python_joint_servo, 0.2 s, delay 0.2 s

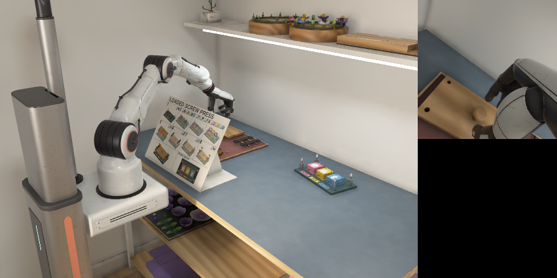R joints -30 56 56 -46 44 43, 821 375 77, 5 -1 -100, 100 -4 5, 33, tips 21 29 176, 21 105 178, 9 61 105, -14 57 94, -31 56 84. Torso joints 516. Base. Camera -477 -1168 799, 57 72 -38, 78 -62 -1
arm.servo_j([-0.531, 0.980, 0.978, -0.806, 0.772, 0.750])
arm.gripper.move(0.033)
arm.move_thumb(0.021, 0.029, 0.176)
arm.move_index(0.021, 0.105, 0.178)
arm.move_middle(0.009, 0.061, 0.105)
arm.move_ring(-0.014, 0.057, 0.094)
arm.move_little(-0.031, 0.056, 0.084)
torso.move(0.516)
base.move(0.000, 0.000, 0.000)

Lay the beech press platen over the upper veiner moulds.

arm.servo_j([-0.530, 0.982, 0.992, -0.811, 0.747, 0.774])
arm.move_index(0.021, 0.103, 0.178)
arm.move_middle(0.008, 0.062, 0.105)
arm.move_ring(-0.014, 0.057, 0.093)
arm.move_little(-0.030, 0.056, 0.084)
